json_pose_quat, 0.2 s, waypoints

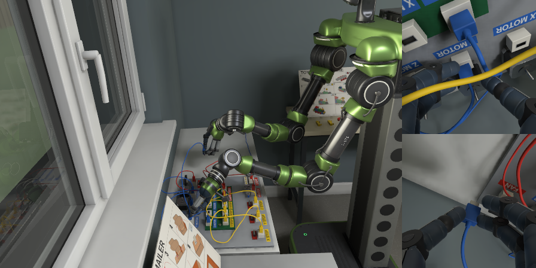R 661 -17 148, 47 -11 -88, -38 87 -32, 14, tips 0 -12 145, 12 23 147, -12 14 145. L 704 316 66, 52 9 -85, 34 89 30, 25, tips 0 22 145, 12 -19 146, -12 -21 148. Base. Camera 586 1322 877, 6 -90 -44, -100 -3 -8
{"right": {"position": [0.661, -0.017, 0.148], "rotation": [0.222, -0.228, 0.941, -0.114], "gripper": 0.014, "thumb": [0.000, -0.012, 0.145], "index": [0.012, 0.023, 0.147], "middle": [-0.012, 0.014, 0.145]}, "left": {"position": [0.704, 0.316, 0.066], "rotation": [0.255, 0.210, 0.938, 0.105], "gripper": 0.025, "thumb": [0.000, 0.022, 0.145], "index": [0.012, -0.019, 0.146], "middle": [-0.012, -0.021, 0.148]}, "base": [0.000, 0.000, 0.000]}

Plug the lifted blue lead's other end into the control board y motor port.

{"right": {"position": [0.665, 0.018, 0.152], "rotation": [0.220, -0.219, 0.947, -0.080], "gripper": 0.000, "thumb": [0.000, 0.006, 0.137], "index": [0.012, 0.023, 0.146], "middle": [-0.012, -0.010, 0.133]}, "left": {"position": [0.673, 0.319, 0.125], "rotation": [0.256, 0.207, 0.939, 0.101], "gripper": 0.023, "thumb": [0.000, 0.020, 0.145], "index": [0.012, -0.019, 0.147], "middle": [-0.012, -0.020, 0.147]}}
